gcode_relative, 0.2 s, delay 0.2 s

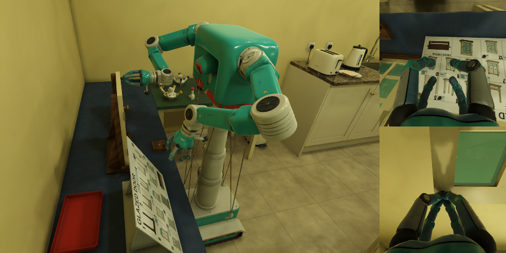R 487 -162 1140, 100 -2 0, 2 71 70, 1, tips 0 -7 124, 7 0 125, 0 7 125, -7 0 124. L 332 298 989, 29 -15 -94, -64 70 -31, 42, tips 0 27 123, 27 0 123, 0 -28 123, -28 0 123. Base. Camera 521 967 1585, -28 -79 -55, -95 29 7

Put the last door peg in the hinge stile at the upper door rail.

T1 G91 G1 X-12.4 Y0.1 Z0.0 A0.0 B0.0 C0.0 S0.0
T1 M100 (index) 1.4 0.0 -1.5
T1 M100 (middle) 0.0 1.2 0.1
T1 M100 (ring) -1.0 0.0 0.1
T2 G91 G1 X0.0 Y0.0 Z0.0 A0.0 B0.0 C0.0 S41.9
